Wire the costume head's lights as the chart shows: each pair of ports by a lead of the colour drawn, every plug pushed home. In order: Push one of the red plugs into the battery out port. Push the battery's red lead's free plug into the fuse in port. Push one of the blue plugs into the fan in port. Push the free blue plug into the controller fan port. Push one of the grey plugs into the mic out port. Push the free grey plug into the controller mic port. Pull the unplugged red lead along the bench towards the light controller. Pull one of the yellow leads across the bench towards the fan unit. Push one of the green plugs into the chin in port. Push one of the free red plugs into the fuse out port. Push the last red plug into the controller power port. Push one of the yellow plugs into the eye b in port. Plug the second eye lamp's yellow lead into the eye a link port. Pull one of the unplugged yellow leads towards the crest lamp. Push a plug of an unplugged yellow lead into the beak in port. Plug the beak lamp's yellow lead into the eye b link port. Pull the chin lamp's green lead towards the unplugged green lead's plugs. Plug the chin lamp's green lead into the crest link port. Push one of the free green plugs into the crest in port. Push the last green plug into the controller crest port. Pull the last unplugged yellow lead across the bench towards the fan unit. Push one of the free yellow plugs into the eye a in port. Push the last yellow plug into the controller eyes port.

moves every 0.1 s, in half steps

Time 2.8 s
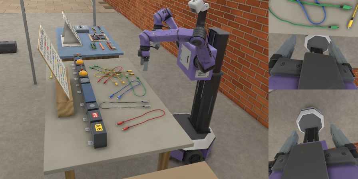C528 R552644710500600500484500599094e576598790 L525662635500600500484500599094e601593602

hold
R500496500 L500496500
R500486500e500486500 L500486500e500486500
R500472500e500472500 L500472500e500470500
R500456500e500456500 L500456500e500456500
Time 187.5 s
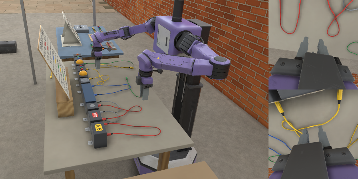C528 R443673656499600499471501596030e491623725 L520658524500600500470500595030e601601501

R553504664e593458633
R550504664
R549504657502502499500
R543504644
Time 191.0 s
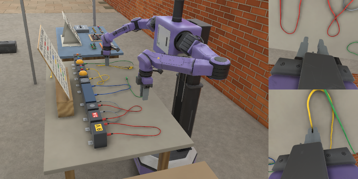C528 R455684690500600500507500600003e511613750 L520658524500600500470500595030e601601501

R479504435500550500500e462540460
R481512439498546501500
R484522447498538501500
R488530458500528500500
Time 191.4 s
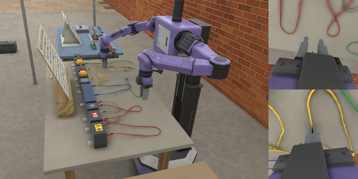C528 R451686679500600500535500594003e505620743 L520658524500600500470500595030e601601501

R493530469500518500500
R496522482
hold
hold
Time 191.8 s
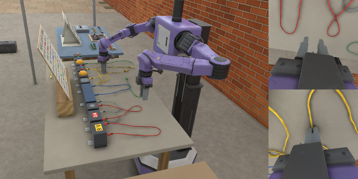C528 R450690675500600500542500591003e502622740 L520658524500600500470500595030e601601501

hold
R501498502500500500524
hold
R500496500
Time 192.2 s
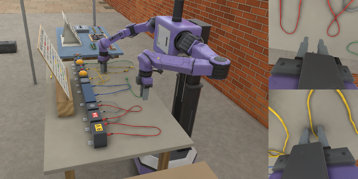C528 R450690675500600500542500591027e502622740 L520658524500600500470500595030e601601501

R500490500501500502500
R500464500
R501436502501498502500e501480509
R509414506500480500500e505472516
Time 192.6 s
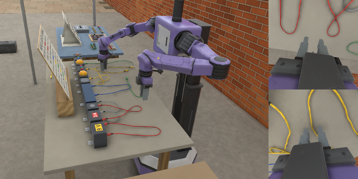C528 R450687675499600500542500591027e502620741 L520658524500600500470500595030e601601501

R521410511501458502500e512468523
R533436520501428502500e525470534
R543468525500404504500
R548494529500390504500
